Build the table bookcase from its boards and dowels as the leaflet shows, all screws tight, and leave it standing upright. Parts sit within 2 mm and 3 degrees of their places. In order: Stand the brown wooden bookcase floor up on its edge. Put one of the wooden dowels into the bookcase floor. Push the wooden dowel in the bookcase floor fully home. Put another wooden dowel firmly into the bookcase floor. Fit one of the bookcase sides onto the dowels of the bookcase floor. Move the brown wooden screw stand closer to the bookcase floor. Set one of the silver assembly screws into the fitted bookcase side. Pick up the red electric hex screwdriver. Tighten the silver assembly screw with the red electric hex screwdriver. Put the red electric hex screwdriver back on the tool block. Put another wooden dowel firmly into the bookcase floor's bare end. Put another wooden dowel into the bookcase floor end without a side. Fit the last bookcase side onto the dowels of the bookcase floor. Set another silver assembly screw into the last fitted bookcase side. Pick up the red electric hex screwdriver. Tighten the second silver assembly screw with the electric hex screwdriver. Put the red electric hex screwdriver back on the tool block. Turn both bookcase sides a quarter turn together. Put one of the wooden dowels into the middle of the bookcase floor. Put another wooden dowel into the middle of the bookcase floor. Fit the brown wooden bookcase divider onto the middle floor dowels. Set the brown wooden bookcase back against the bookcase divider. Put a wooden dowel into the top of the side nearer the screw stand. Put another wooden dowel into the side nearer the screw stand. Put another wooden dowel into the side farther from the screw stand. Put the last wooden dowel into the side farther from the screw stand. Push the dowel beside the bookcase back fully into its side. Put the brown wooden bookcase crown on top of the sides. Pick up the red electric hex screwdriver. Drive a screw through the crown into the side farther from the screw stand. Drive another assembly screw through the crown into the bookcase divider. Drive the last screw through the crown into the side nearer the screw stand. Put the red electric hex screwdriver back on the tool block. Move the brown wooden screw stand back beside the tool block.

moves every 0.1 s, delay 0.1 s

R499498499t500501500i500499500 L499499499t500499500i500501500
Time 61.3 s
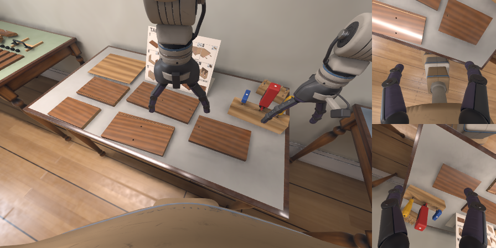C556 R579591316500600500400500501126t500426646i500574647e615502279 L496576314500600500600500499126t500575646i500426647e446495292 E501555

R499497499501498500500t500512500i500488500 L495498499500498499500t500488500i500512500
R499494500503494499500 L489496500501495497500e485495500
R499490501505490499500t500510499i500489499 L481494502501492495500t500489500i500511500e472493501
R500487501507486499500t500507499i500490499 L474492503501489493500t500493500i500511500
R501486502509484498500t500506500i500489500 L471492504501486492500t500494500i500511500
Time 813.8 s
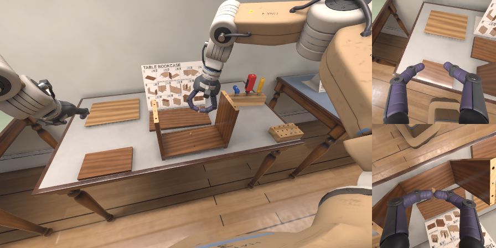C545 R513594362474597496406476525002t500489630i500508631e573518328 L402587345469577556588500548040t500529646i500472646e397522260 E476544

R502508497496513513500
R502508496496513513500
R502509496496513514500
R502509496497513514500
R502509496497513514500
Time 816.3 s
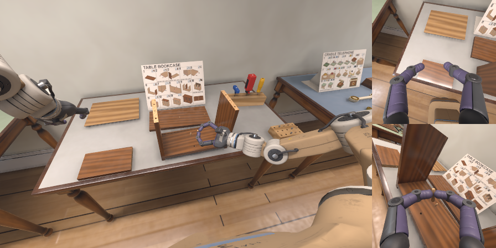C545 R513623364420521557547462580002t500489630i500508631e606572310 L401587345469577556588500548040t500529646i500472646e396522260 E476544

R497513503497514514500
R497513502497514513500
R497513502497513513500
R497513503497513513500
R497514503497512511500
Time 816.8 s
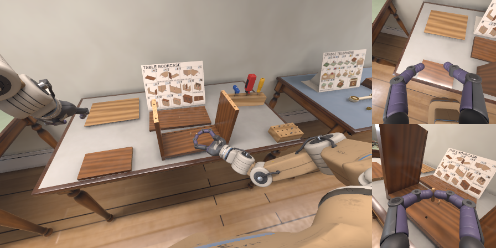C545 R513631366433507574572482567002t500489630i500508631e595589305 L401587345469577556588500548040t500529646i500472646e396522260 E476544

R497520503497511510500
R497525504498510509500
R497526504498508507500e465523485
R497522504498506504500
R497516503499504503500
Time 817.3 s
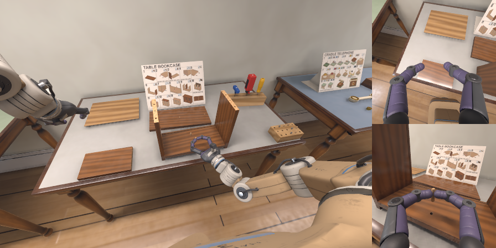C545 R512643369446500584584497554002t500489630i500507631e580602297 L402587345469577556588500548040t500529646i500472646e397522261 E476544

R498512501499503502500
R500505500
hold
R500499499
hold
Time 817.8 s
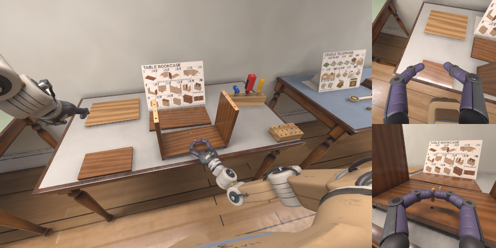C545 R512648370448500586586500552002t500489630i500508631e575604294 L402587345469577556588500548040t500529646i500472646e397522261 E476544

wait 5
R499497500
hold
hold
hold
R500502499
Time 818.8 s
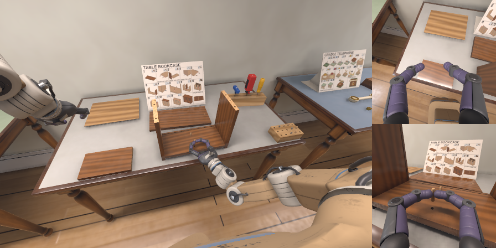C545 R512647371449500586586500551002t500489630i500508631e575604294 L402587345469577556588500548040t500529646i500472646e397522261 E476544

R500506499501500501500
R500507498
R500506498
R499505499
R500503499e493503493
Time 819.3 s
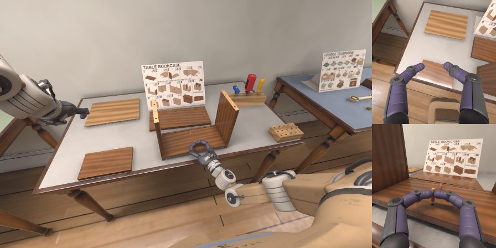C545 R512651371448499586586500552002t500489630i500507631e569607290 L402587345469577556588500548040t500529646i500472646e397522261 E476544

R500502499
hold
R500499499500500499500
hold
hold
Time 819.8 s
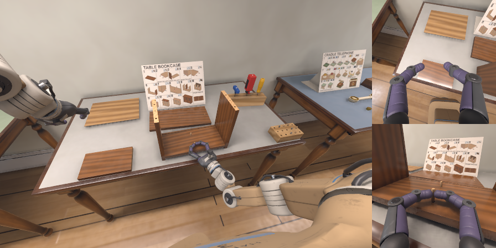C545 R512653371449500586586500551002t500489630i500507631e568607289 L402587345469577556588500548040t500529646i500472646e397522261 E476544

hold
R500499498
hold
R500500499
R500500499e496502495
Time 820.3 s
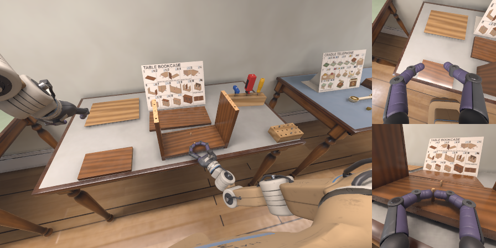C545 R511653371448500586586500552002t500489630i500507631e567608289 L402587345469577556588500548040t500529646i500472646e397522261 E476544

R500500499e497502495
R500500499e496502497
R500501499e495502498
R500498499e498500501
Re500499502
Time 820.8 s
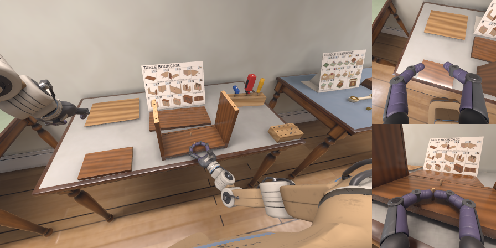C545 R512654371449500586586500551002t500489630i500508631e567608287 L401587345469577556588500548040t500529646i500472646e397522261 E476544

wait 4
Rt500505497i500491495
Rt500502499i500496498
Rt500499500i500501500
Rt500497500i500503500
Rt500495500i500505500
Rt500493500i500509500
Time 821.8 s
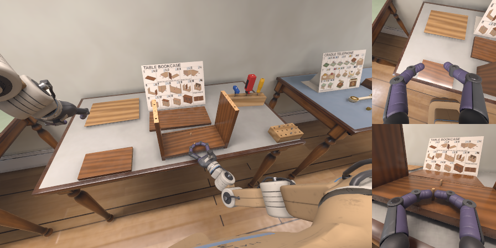C545 R512654371448500586586500552005t500487630i500509631e567608287 L402587345469577556588500548040t500529646i500472646e397522261 E476544

Rt500496500i500507500
Rt500499500i500504500
hold
R500496499
R500492499
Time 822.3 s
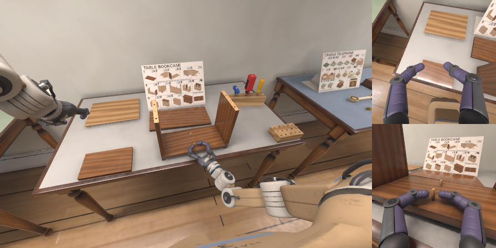C545 R511654371449500586586500551017t500483630i500516631e568608287 L402587345469577556588500548040t500529646i500472646e397522261 E476544

R500490499
R500491498
R501493499e507500499
Re503501498
hold
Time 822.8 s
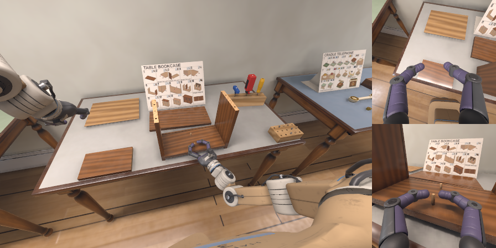C545 R512651371449500586586500551017t500483630i500516631e573608288 L402587345469577556588500548040t500529646i500472646e397522261 E476544

hold
hold
R500495498
R499492498
R495492497499500500500
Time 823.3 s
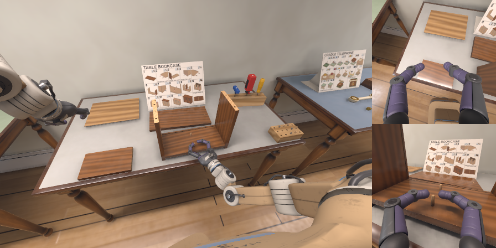C545 R511649370449500586586500551017t500483630i500516631e575607288 L402587345469577556588500548040t500529646i500472646e397522261 E476544

R491493496498500499500
R489495495497500498500
R490497495497500498500
R494499496
R497501498
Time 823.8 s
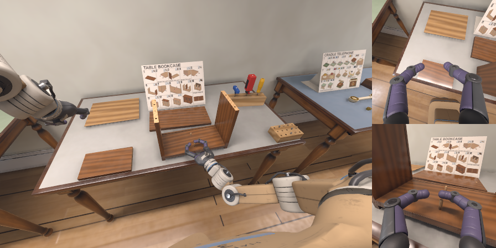C545 R507648369449505586586500551017t500483630i500516631e577606290 L402587345469577556588500548040t500529646i500472646e397522261 E476544

R499501499
hold
hold
R500499498
R500501498
R500502499
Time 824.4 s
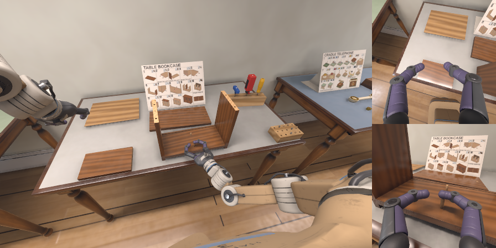C545 R507649369449505586586500551017t500483630i500516631e575607289 L402587345469577556588500548040t500529646i500472646e397522261 E476544

R500503499499500500500
R500503499
R500504499
R500505499
R500506499
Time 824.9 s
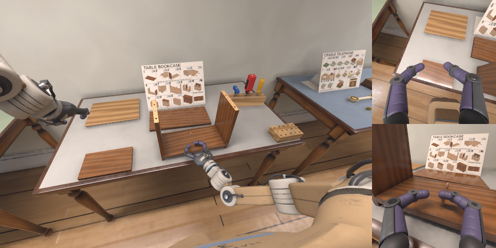C545 R507651369449505586586500551016t500483630i500516631e573607289 L401587345469576556588500548040t500529646i500472646e397522261 E476544

R500507498
R501507498
R501508498
R501509498
R501509498i500501501
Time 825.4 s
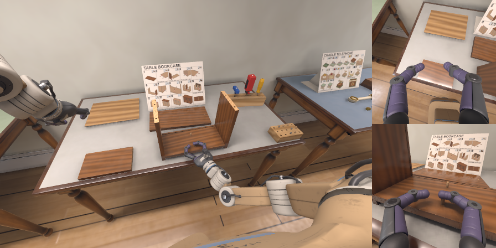C544 R507652370449504586586500551016t500483630i500516630e571608289 L401587345469577556588500548040t500529646i500472646e397522262 E476544

R501509498
hold
Ri500502502
R501499500500500500500
R501499499499500500500
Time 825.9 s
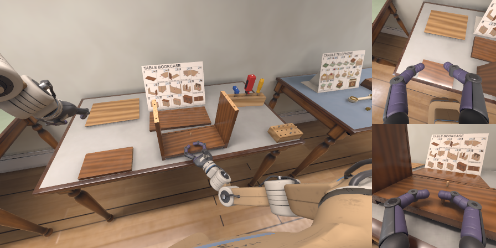C544 R506653370449505586586498551016t500483630i500516630e571608289 L401588346469577556588500548040t500529646i500472646e397522262 E476544

Ri500502502
hold
hold
hold
R501496498499499501500i500502501
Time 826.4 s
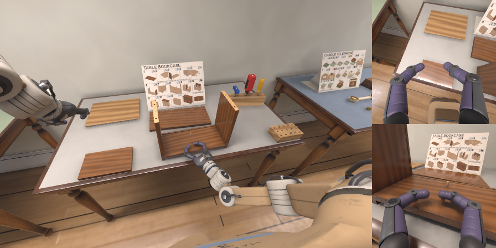C545 R507652369449505586586499551017t500483630i500516631e572608288 L401587345469577556588500548040t500529646i500472646e397522261 E476544

R501490497
R502484496
R504479493i500500499
R507478488i500499499
R508479485
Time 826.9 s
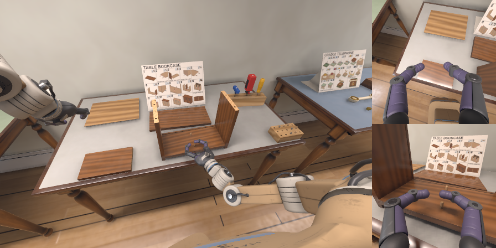C545 R508645366449506586586501551018t500483630i500517631e582605289 L402587345469577556588500548040t500529646i500472646e397522261 E476544

R507483486
R505487490i500499500
R503493495
hold
R500498499
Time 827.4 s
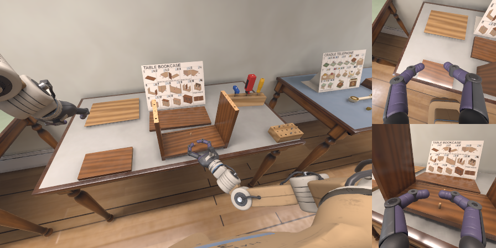C545 R510640362448506585586500552017t500483630i500516631e588603289 L401587345469577556588500548040t500529646i500472646e397522261 E476544

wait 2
Rt500493506i500507506
Rt500477515i500524515
Rt500458517i500544517
Rt500453509i500549509
Rt500468502i500536501
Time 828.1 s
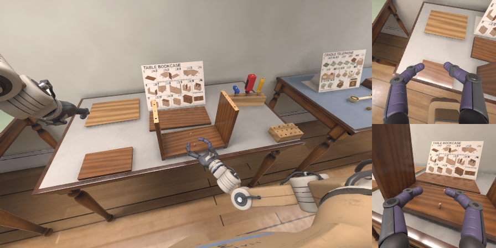C545 R510640362448506585586501552080t500452648i500548648e588603289 L401587345469577556588500548040t500529646i500472646e397522261 E476544

Rt500482497
Rt500493498
hold
R499498499
R498493500
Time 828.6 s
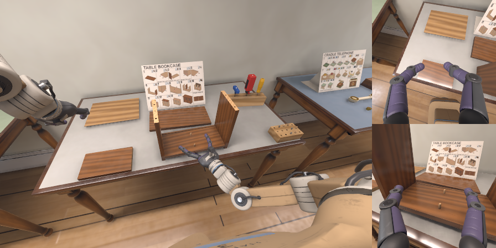C545 R510640362448506585586501552126t500425646i500574647e588603289 L401587345469577556588500548040t500529646i500472646e397522261 E476544

R497487502499501501500
R496480504498501503500e504493510
R495475506497501504500
R493468508496501504500
R492462509495502505500
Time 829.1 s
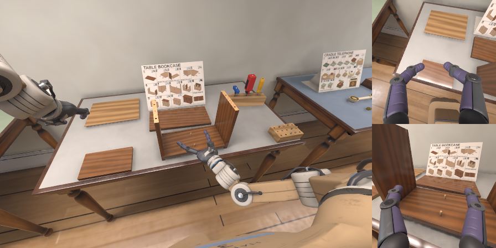C545 R508631365450507586586506550126t500425646i500574647e590600293 L401587345469577556588500548040t500529646i500472646e397522261 E476544

R489454511494502506500
R487449513494502507500e499488520
R486448513493503508500e494488521
R484447513492503509500e489489521
R482448512492503509500e485490521
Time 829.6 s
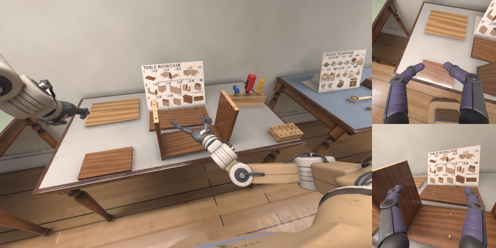C545 R502606372453511587587523544126t500425646i500574647e589594302 L401587345469577556588500548040t500529646i500472646e397522261 E476544

R481448511491503509500
R479448511491503509500
R477449510490504511500
R474451509489504512500e463489520
R472453508488504513500e454493514
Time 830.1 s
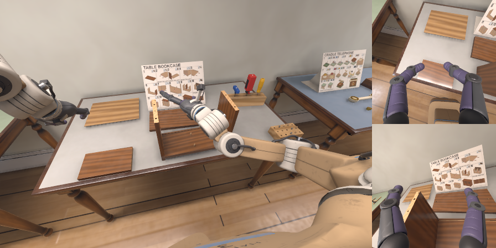C545 R491580379456518588583546532126t500425646i500574647e575589313 L402587345469577556588500548040t500529646i500472646e397522260 E476544

R472459506488505513500e446498505
R472465503487505513500e444495503
R472471499487504513500
R473477497487504513500
R474484496488505513500e458486499
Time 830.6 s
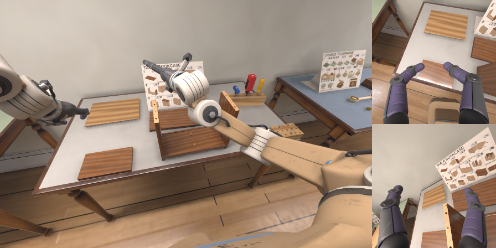C545 R476562382457529586571570512126t500425646i500574647e549584316 L402587345469577556588500548040t500529646i500472646e397522260 E476544

R475490494488505514500e460487495
R477497490488505513500e466490492
R479503488487505513500e469493490
R482509486487505513500e473498487
R484514484487505513500e476502483
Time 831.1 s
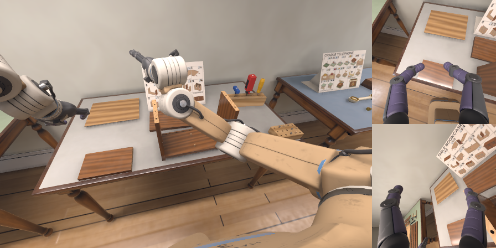C545 R463560378456538582551585488126t500425646i500574647e532580312 L402587345469577556588500548040t500529646i500472646e397522260 E476544

R487520481487505513500e479507480
R490525479488506513500
R493531477488506513500
R496534475487505513500
R500537474488504512500e502526472
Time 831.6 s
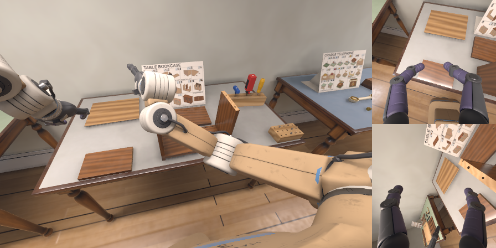C545 R457575367453546576527589463126t500425646i500574647e526587301 L402587345469577556588500548040t500529646i500472646e397522260 E476544

R503536475490504511500e510526477
R504530480492504509500e514521484
R504520486494502506500e512514490
R503509492496501503500
R502502496
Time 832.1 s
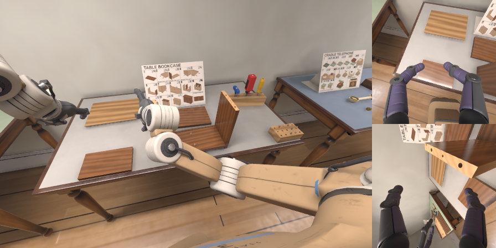C545 R457591358450549571510585448126t500425646i500574647e532596294 L402587345469577556588500548040t500529646i500472646e397522261 E476544

hold
hold
hold
hold
R503498498
hold
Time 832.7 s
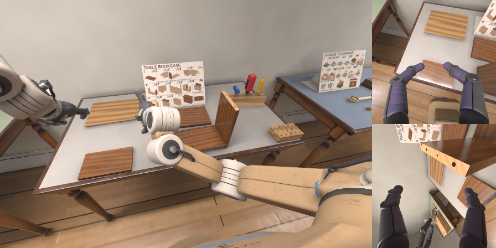C545 R458591357450550571509584447126t500425646i500574647e532596294 L402587345469577556588500548040t500529646i500472646e397522261 E476544

hold
hold
B500504501
B502517504
B503532507
B504541509
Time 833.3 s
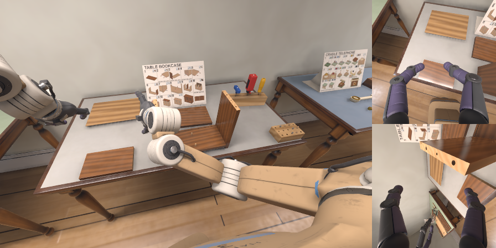C545 R457591357450550571509584447126t500425646i500574647e527596293 L401587345468576556588501548040t500529646i500472646e392522259 E476544

B504541510
B503532508
B502517504
hold
hold
